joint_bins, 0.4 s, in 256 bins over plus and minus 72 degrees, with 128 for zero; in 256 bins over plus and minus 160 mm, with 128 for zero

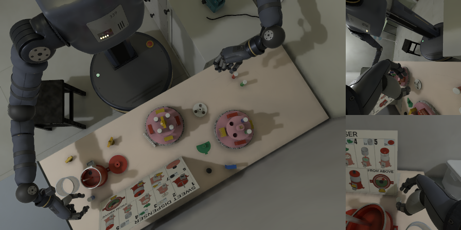R joints 11 42 13 77 71 -63 3, 559 -464 86, 15 56 -81, 97 -26 0, 34, tips 15 23 124, 24 71 125, 7 71 125, -10 40 66, -22 39 59. L joints 71 79 -77 104 130 -78 -127, 419 301 202, 33 -34 -88, 72 69 1, 30, tips 15 -24 124, 24 -69 125, 6 -69 125, -10 -40 66, -21 -39 60. Torso joints 634. Camera 571 -38 1201, -11 7 -99, 53 85 0

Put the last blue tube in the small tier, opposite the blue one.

128 123 126 122 128 133 121 73 128 132 128 128 127 128 128 127 128 128 128 127 128 128 128 128 128 128 128 128 128 128 80 128 128 128 128 128 128 128 128 128 128 128 128 128 128 128 128
